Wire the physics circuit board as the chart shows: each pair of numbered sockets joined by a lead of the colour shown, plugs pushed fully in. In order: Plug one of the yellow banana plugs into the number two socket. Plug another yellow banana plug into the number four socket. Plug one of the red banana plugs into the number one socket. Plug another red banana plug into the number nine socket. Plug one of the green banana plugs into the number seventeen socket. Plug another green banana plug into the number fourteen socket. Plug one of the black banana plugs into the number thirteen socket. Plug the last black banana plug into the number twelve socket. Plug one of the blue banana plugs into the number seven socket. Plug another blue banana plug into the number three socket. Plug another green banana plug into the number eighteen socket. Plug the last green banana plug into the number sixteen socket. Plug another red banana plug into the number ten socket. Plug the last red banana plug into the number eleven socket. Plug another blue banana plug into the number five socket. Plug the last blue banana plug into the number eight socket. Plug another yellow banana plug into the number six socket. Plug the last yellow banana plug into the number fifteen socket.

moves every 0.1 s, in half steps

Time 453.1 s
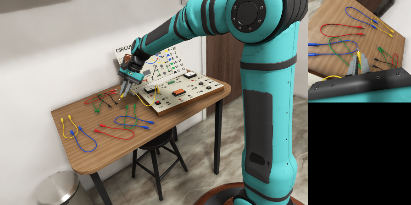C532 R445606449446581477417452528010

R560478546545420523500
R560488546543420522500
R560496547542418523500
R558498546542418524500
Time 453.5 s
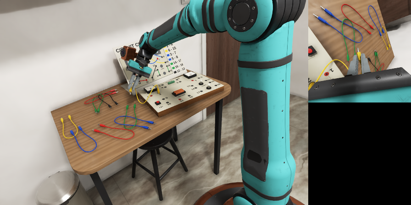C532 R455605457447580472423441475010

R559500545541420525500
R559498546539420528500
R560500545539420528500
R559502547538420531500
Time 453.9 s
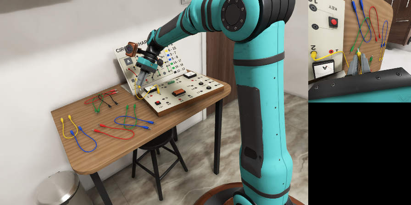C532 R464605465449579467455442432010

R559500548538420532500
R560498547537420534500
R561500549538420536500
R563498549538422538500
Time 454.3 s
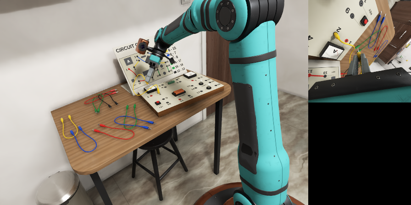C532 R474605473450577461504456410010

R569500552537422539500
R571500555536424541500
R577506561535426543500
R578512563532432543500
